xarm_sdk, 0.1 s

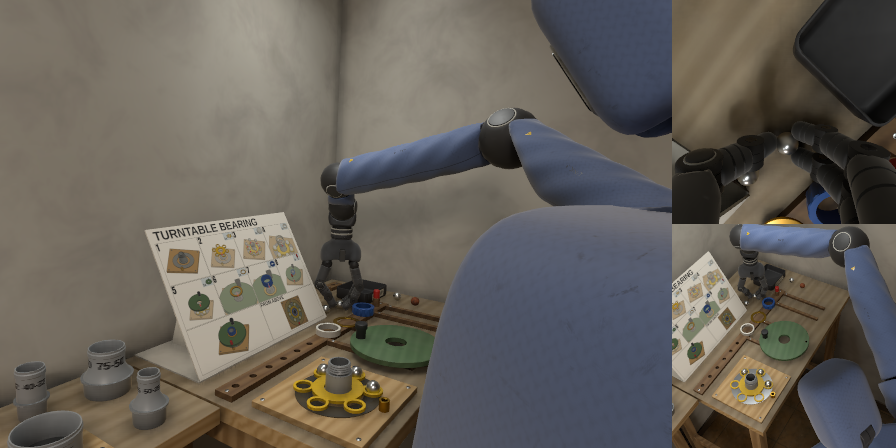R 972 -56 24, -1 0 -100, -23 -97 0, 14, tips 0 -19 176, 15 17 178, -15 19 178. Base. Camera -158 345 417, 94 -32 -15, -32 -95 4
arm.set_servo_cartesian([972.0, -56.0, 23.8, 180.0, 0.4, -13.5])
arm.set_gripper_position(79)
arm.move_thumb(0.0, -18.6, 176.4)
arm.move_index(15.2, 17.3, 177.6)
arm.move_middle(-15.2, 18.9, 178.2)
base.move(0.0, 0.0, 0.0)

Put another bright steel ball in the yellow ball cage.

arm.set_servo_cartesian([972.3, -56.5, 25.3, 180.0, 0.5, -13.5])
arm.set_gripper_position(3)
arm.move_thumb(0.0, -11.8, 174.1)
arm.move_index(15.2, 12.8, 176.1)
arm.move_middle(-15.2, 12.3, 176.2)
